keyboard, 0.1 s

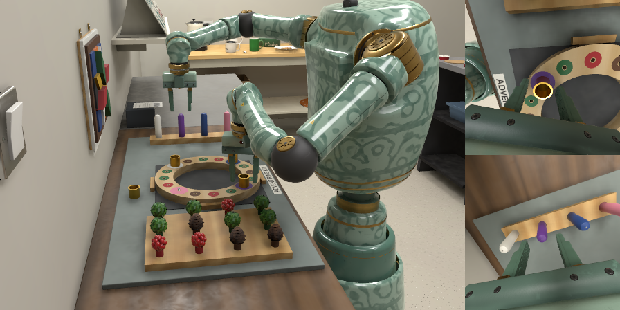R -178 420 1530, 0 100 0, 100 0 7, 48. L 31 496 1112, 0 100 1, -99 0 14, 48. Base. Camera 557, 0 36 93, 100 0 0

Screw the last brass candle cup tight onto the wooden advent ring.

L> r7 s1 q4
